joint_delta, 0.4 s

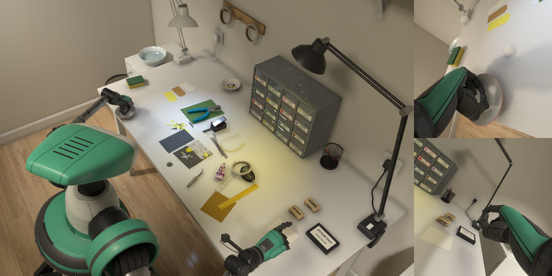R joints -8 43 16 127 20 -33 26, 546 -351 151, 67 -1 -75, 75 1 67, 0, tips 32 78 94, 29 110 122, 5 40 64, -10 37 59, -22 37 54. L joints 7 60 18 69 48 -55 10, 447 709 4, -6 6 -100, -82 -57 1, 0, tips 18 -39 106, 19 -51 107, 7 -44 67, -10 -41 60, -21 -40 54. Torso joints 189. Camera -10 -714 1280, 39 58 -72, 83 -56 0

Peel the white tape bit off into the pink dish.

R501500499500500500500500t500500500i500500500m500500500r500499501l500500500 L501500498498500501499506t500508501i499488501m500500502r500500503l501502503
